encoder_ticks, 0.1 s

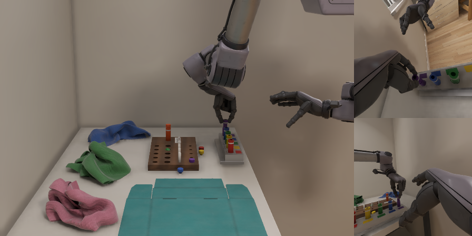R joints 16 -7 59 91 -66 -66, 489 61 132, -6 89 -44, 70 35 62, 96, tips 15 -12 123, 26 105 124, 5 106 125, -16 106 122, -40 102 103. L joints 21 11 74 46 -82 -70, 525 252 93, 0 -3 -100, -40 92 -2, 3, tips 14 -35 124, 22 -61 125, 5 -44 63, -12 -42 56, -28 -39 52. Torso joints 708. Base. Camera -1129 424 533, 97 0 -25, 0 -100 0
2230,1973,2722,3088,1299,1295,96,15,-12,123,26,105,124,5,106,125,-16,106,122,-40,102,103,2282,2169,2892,2572,1116,1253,3,14,-35,124,22,-61,125,5,-44,63,-12,-42,56,-28,-39,52,708,0,0,2048

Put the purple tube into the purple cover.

2231,1973,2722,3088,1299,1295,96,15,-12,123,26,105,124,5,106,125,-16,106,122,-40,102,103,2283,2170,2878,2578,1128,1241,0,16,-45,121,21,-52,122,5,-44,63,-11,-41,57,-27,-39,52,708,0,0,2048
